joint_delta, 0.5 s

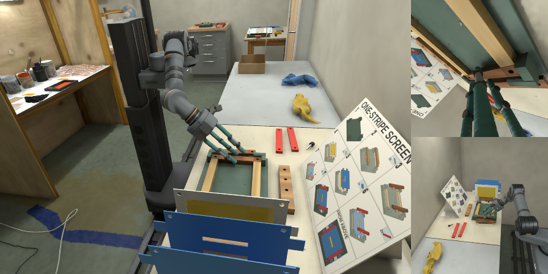R joints 15 66 68 69 44 63 -51, 501 -494 47, 71 1 -70, -70 -1 -71, 40. Torso joints 771. Base. Camera 583 -1224 572, -22 83 -52, 97 21 -7

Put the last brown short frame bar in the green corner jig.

R385640385662506500439505
